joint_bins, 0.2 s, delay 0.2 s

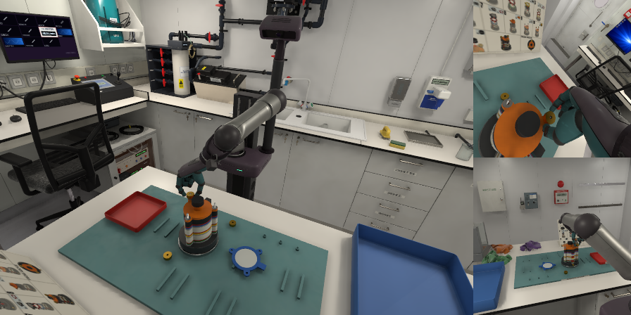R joints -61 47 -69 78 8 70 73, 585 95 183, 0 0 -100, 35 -94 0, 15, tips 15 26 124, 16 69 125, 6 43 73, -10 40 66, -21 39 59. Torso joints 696. Base. Camera 1087 473 661, -81 -35 -47, -43 90 6

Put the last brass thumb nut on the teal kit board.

128 128 128 128 128 128 128 0 128 133 127 129 123 127 128 128 127 128 128 127 128 128 127 128 128 128 128
